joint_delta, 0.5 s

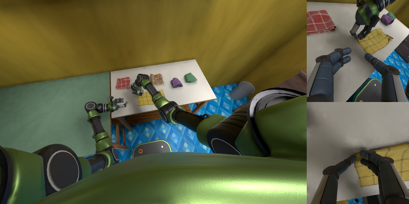R joints -20 30 57 35 -69 108, 623 31 17, 3 -4 -100, -12 -99 3, 8, tips 0 -12 145, 12 13 146, -12 13 146. L joints 19 0 93 74 -109 32, 516 151 106, 53 -63 -56, -64 -74 23, 32, tips 0 25 146, 12 -24 146, -12 -24 147. Torso joints 647. Base. Head -11 63. Camera 95 -11 853, 44 -9 -89, -19 -98 0

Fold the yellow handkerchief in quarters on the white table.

R505496503503497492492t500509500i500493500m500492500 L500501500500500501501t500501500i500500500 B500500500 E500500
